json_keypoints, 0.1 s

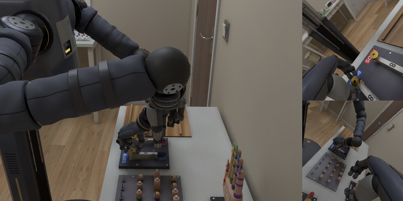R 432 -401 333, 0 0 -100, 0 100 0, 30, tips 15 25 124, 24 69 126, 6 70 126, -10 40 66, -22 39 59. L 329 -56 48, 1 0 -100, 94 -34 0, 27, tips 15 -26 124, 24 -68 125, 6 -68 125, -10 -42 57, -22 -41 52. Camera 449 -951 699, -5 89 -45, 100 6 0
{"right": {"points": [432.5, -401.1, 452.7, 432.5, -425.7, 332.6, 432.4, -376.0, 332.7], "thumb": [14.8, 24.9, 124.0], "index": [23.7, 69.4, 125.9], "middle": [6.4, 69.7, 125.6], "ring": [-10.1, 40.2, 66.0], "little": [-21.7, 39.4, 59.4]}, "left": {"points": [328.7, -56.8, 168.1, 351.4, -64.1, 48.2, 307.2, -48.3, 48.0], "thumb": [14.8, -25.8, 124.1], "index": [24.1, -67.7, 125.3], "middle": [5.6, -67.8, 125.1], "ring": [-9.9, -42.2, 57.4], "little": [-22.1, -40.9, 52.1]}}

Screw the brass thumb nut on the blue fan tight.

{"right": {"points": [432.4, -400.8, 452.6, 432.4, -425.5, 332.6, 432.3, -375.8, 332.6], "thumb": [14.9, 25.4, 124.0], "index": [23.7, 69.0, 125.4], "middle": [6.4, 69.2, 125.1], "ring": [-9.6, 40.2, 66.2], "little": [-21.5, 39.4, 59.3]}, "left": {"points": [328.7, -56.2, 167.8, 352.5, -54.7, 47.8, 305.5, -56.9, 47.7], "thumb": [15.0, -25.4, 124.2], "index": [24.1, -68.4, 125.1], "middle": [5.5, -67.5, 125.3], "ring": [-9.9, -40.8, 62.3], "little": [-21.1, -39.5, 56.5]}}
